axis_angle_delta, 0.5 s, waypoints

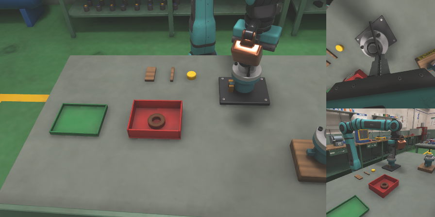R 507 153 137, 1 0 -100, 32 95 0, 4. Camera 1178 55 662, -67 -16 -73, -16 98 -7

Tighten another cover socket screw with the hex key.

position: 0.3 0.3 0.0; rotation: 0.00 0.00 -1.00 70.8; gripper: 0.0
